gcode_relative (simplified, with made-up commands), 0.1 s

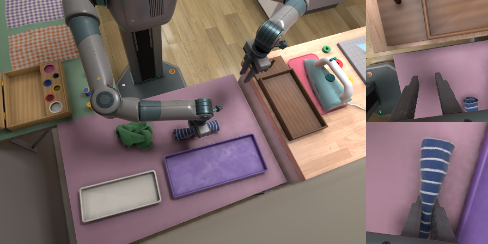R 618 62 15, 0 0 -100, 100 -2 0, 17. L 489 335 173, 0 0 -100, 100 -2 0, 34. Base. Camera 896 -167 1019, -32 18 -93, 35 94 6

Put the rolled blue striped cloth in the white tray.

T1 G91 G1 X0.3 Y-1.1 Z13.6 A0.0 B0.0 C0.0 S8.5
